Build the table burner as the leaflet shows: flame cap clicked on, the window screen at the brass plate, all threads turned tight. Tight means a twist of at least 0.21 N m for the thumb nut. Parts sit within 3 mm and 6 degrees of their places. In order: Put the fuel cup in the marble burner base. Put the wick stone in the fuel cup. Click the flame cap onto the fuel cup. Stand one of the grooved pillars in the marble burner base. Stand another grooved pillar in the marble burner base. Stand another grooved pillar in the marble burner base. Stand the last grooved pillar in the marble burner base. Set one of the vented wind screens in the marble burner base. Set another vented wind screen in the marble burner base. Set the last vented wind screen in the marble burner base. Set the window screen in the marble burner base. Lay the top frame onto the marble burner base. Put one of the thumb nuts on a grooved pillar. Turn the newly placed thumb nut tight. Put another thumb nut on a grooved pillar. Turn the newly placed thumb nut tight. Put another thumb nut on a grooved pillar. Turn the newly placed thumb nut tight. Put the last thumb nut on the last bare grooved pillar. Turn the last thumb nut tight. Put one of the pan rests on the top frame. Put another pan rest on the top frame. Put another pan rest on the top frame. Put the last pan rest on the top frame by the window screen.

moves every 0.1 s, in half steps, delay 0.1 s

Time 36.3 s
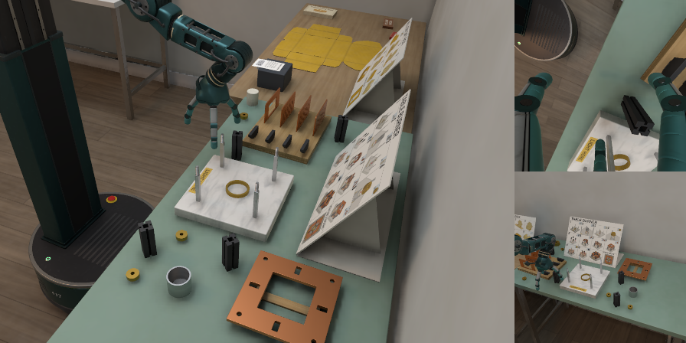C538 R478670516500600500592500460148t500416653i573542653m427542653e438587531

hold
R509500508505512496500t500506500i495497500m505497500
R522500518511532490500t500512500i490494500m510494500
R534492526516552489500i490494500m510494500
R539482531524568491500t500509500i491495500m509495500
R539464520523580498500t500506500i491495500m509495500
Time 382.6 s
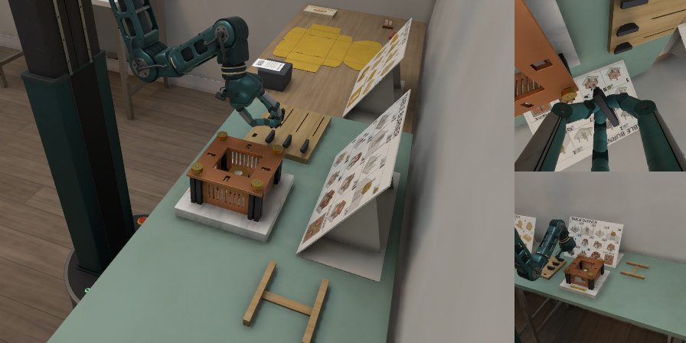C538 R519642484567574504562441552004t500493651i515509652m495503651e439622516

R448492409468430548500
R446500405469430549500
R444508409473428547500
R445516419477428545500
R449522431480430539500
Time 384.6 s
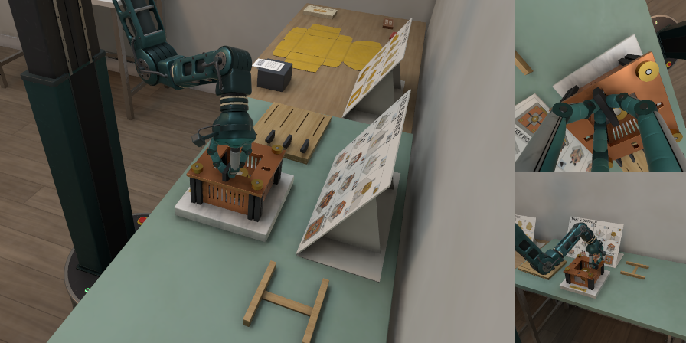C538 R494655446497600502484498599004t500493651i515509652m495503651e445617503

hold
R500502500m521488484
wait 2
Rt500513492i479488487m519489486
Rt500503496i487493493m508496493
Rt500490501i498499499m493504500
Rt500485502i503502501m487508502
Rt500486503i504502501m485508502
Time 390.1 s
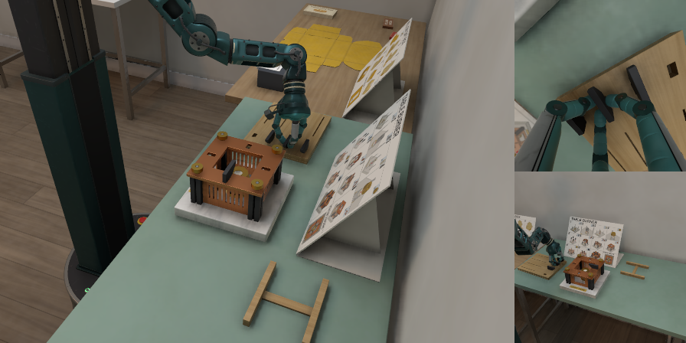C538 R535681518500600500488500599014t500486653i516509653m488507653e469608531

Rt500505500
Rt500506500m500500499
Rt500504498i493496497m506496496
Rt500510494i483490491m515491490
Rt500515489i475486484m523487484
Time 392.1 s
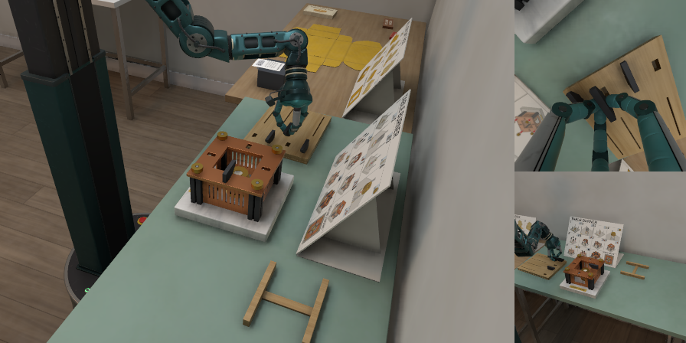C538 R536670518501600500488500599004t500493650i515509652m494503650e467609531

Rm520488485
hold
R498496499
R490476486502500501500
R477454469
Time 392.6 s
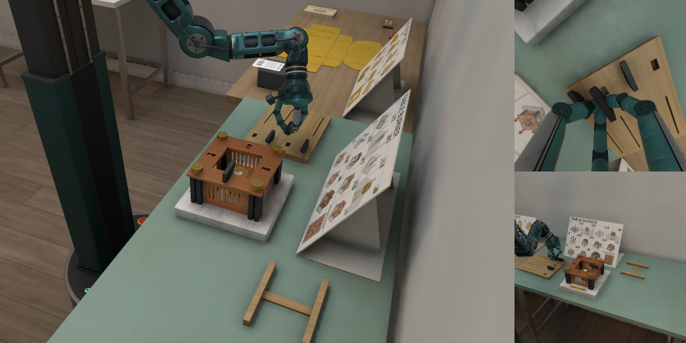C538 R535669518500600500488500599004t500493651i515509652m494503651e467609531

R459444441502498501500
R442446419503496502500
R432450408
R431452406502498504500
R431452406502496504500
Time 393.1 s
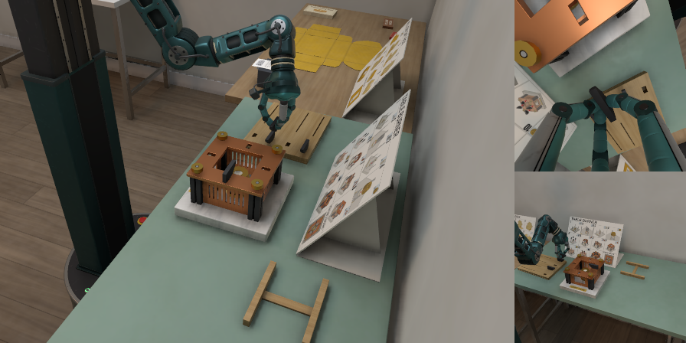C538 R524656502500600502486498599004t500493651i515509652m494503651e458615523

R434456409502496504500
R438472417502498504500
R448492428
R470514458502498501500
R488528485
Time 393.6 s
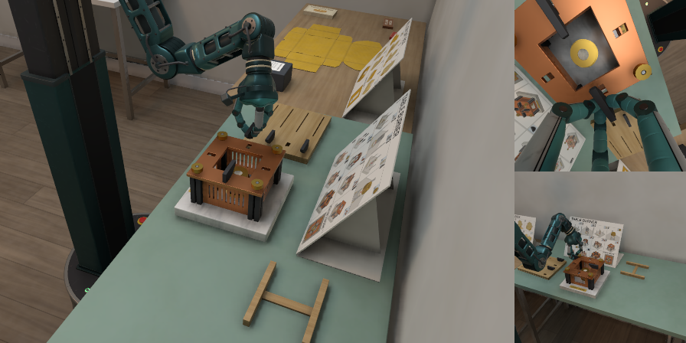C538 R506648477497600505484495599004t500493651i515509652m494503651e450618514

R498522499
R502508501
hold
hold
hold
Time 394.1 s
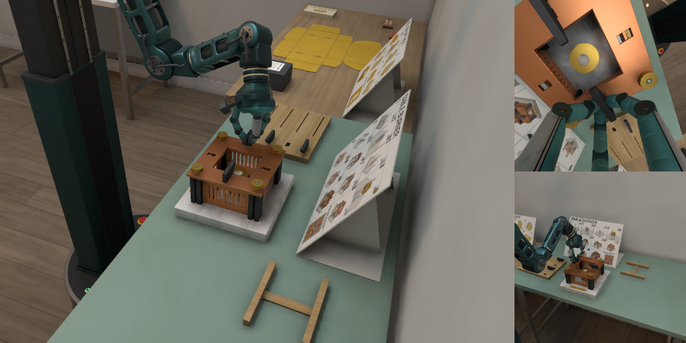C538 R506651477497600505483494598004t500493651i515509652m494503651e448618514

R500504500497502501500
R502508501
R501510503498500499500
R499510502
R500512500
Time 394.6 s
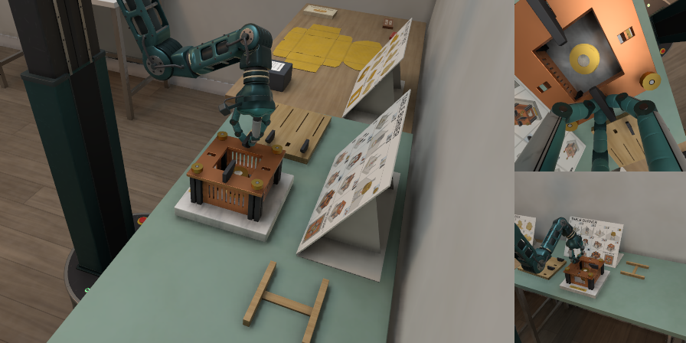C538 R506653477497600504484496599004t500493651i515509652m494503651e448619515

R498512499
R500508500
R500502500
hold
R500502500
hold
Rt500512493i479488487m517490487
Rt500501497i488493493m506497494
Rt500489501i499500499m492505501
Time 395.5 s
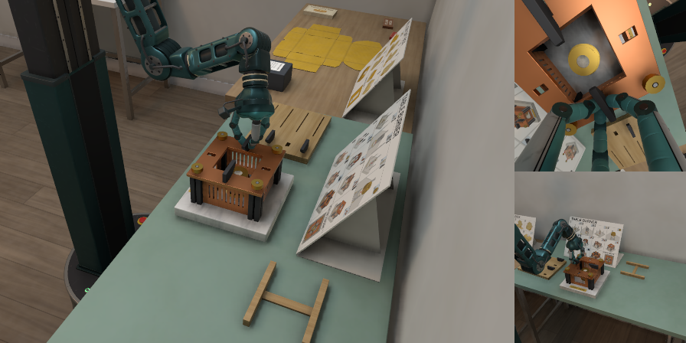C538 R506655477497600504484496599004t500493651i515509652m494503651e447619515

Rt500485502i503502500m487508502
Rt500486503i504502501m485508503
Ri504502501m488507502
Rt500498501i502501501m496502501
hold
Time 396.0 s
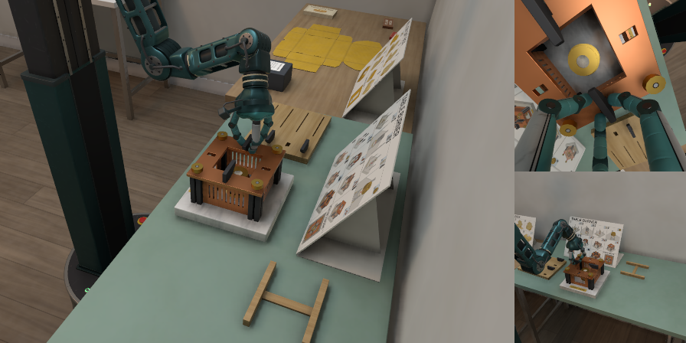C538 R506655477497600504484496599029t500477653i519511653m479512652e447619515

R500488500t500498500i502501500m499500500
R500470500
R509454508500494500500
R524446522498484499500
R545460542499472497500
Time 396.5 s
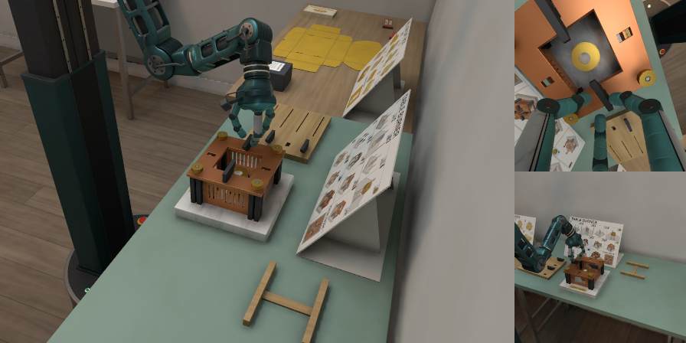C538 R507648478497600503481496598032t500475653i521512653m478512653e449618515

R565494559501460498500
R574524570501450498500
R578538572499444497500
R576544571499440497500
R575546568500438496500
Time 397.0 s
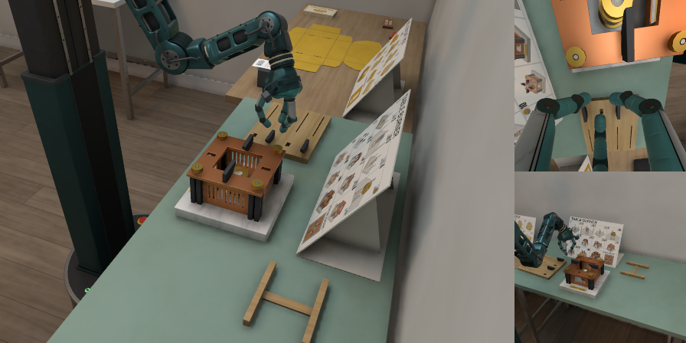C538 R525651495497600502442497581033t500475653i521512653m478513653e455616519

R574548567500440496500
R574550567499446494500
R565552559499456494500
R549556547500468496500
R528552527499480497500
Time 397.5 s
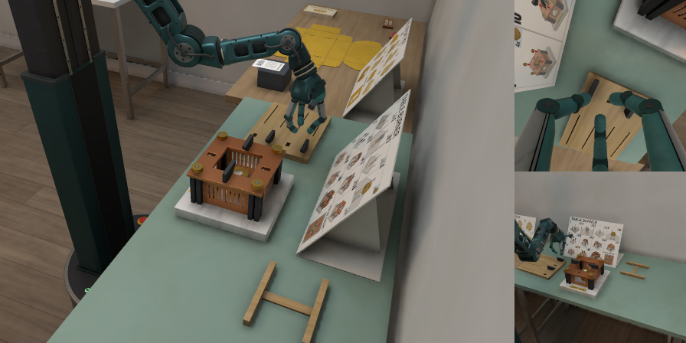C538 R543664512499600500411499545033t500475653i521512653m478513653e462613523

R513544510
R503528499
R498512499501500498500
R498504499
hold
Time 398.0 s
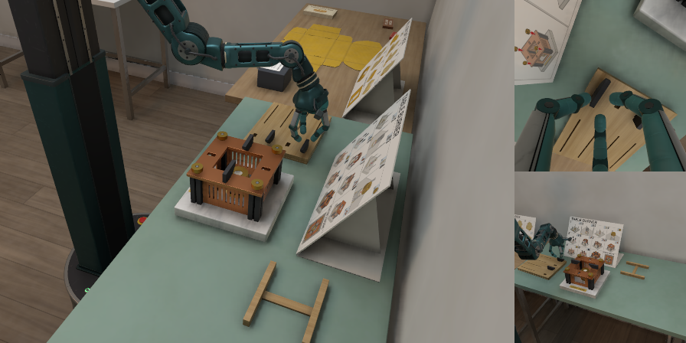C538 R546672514500600500408500539033t500475653i521512653m478513653e464612524

hold
R498506499
R498514499
R500522500
R500524500
R499526502
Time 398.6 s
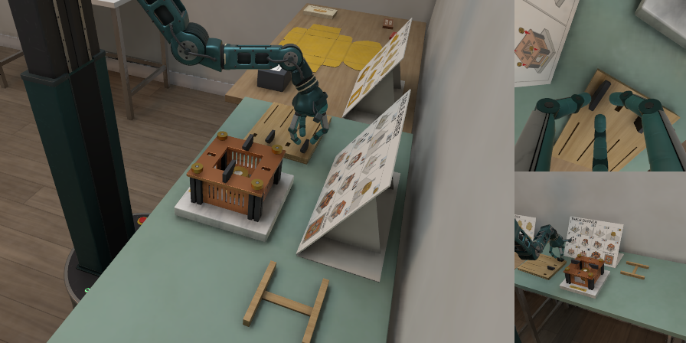C538 R546675514500600500408500539033t500475653i521512653m478513653e464612524

R499526502
R500522500
R500516500
R500508500
hold
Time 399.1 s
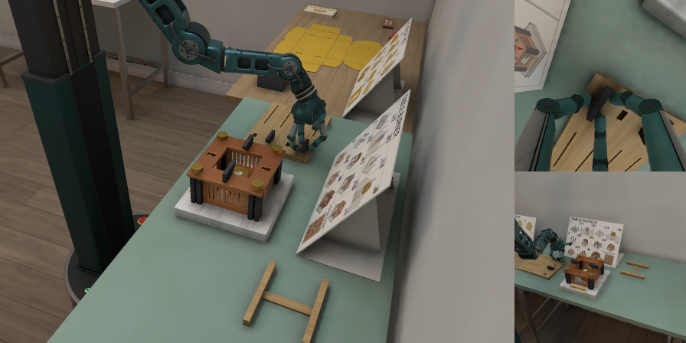C538 R545681514500600500408500539033t500475653i521512653m478513653e464611524

R500500500
Rt500504500i497498500m503498500
Rt500506500i495497500m505497500
hold
Rt500506500i495497500m505497500
Rt500506500i495497500m505497500
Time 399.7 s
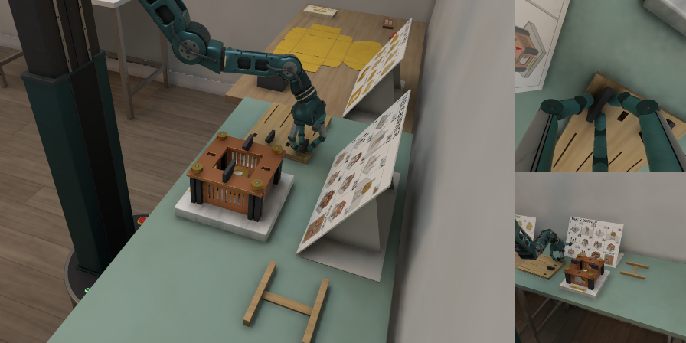C538 R546681514500600500408500539024t500480653i517510653m482510653e465611524

Rt500506500i495497500m505497500
Rt500500499i495497500m505497500
Ri494497499m501499499
Ri494496499m500500499
Rt500508498i495497497m506496497
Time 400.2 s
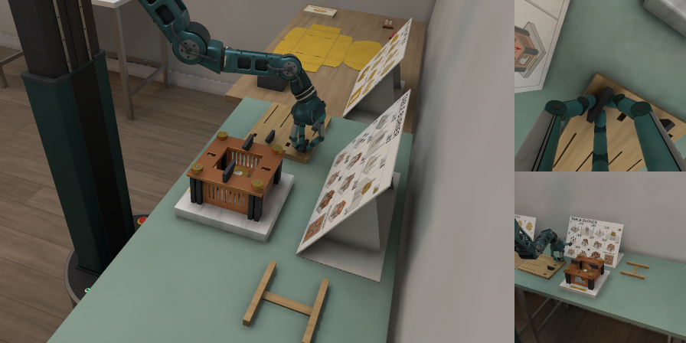C538 R545681514500600500408500539014t500483653i512507653m487507653e464611524

Rt500516494i488493492m515491492
Rt500522489i481488485m523487485
Rt500523488i480488485
Ri483489488m517490488
Rt500523488i484489489m515490489
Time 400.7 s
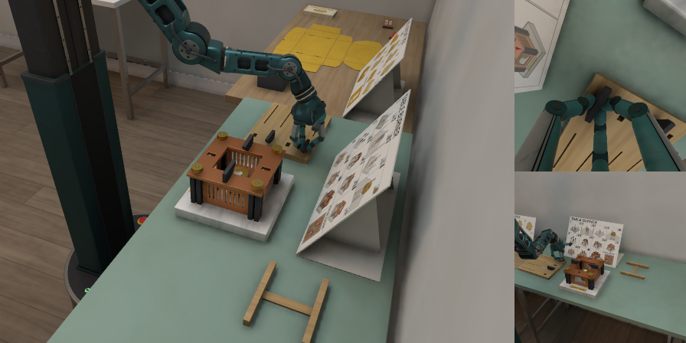C538 R545681514500600500408500539005t500483653i507504650m493504650e464611524

Ri485489489m515490489
Ri485489489m515489489
R500496500t500523487i486488489m514489489
R500494500i486488489m514488489
R500488500i486488489m514488489
R500482500i487487489m514488489
R500470500i487487489m513487489
